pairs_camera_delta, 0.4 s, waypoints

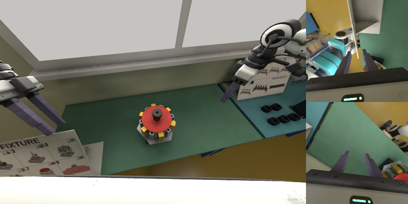R 353 -30 488, 0 61 79, -74 53 -41, 58. L -328 81 340, 43 81 40, -17 -36 92, 42. Base. Head 1 52. Camera 605, 0 -62 -79

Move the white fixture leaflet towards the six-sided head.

R: position x=+0 y=+0 z=+0 | L: position x=+22 y=+38 z=+19 rotation rx=+0.0 ry=+0.0 rz=-0.1 | base forward=+0 left=+0 turn_left=+0.0
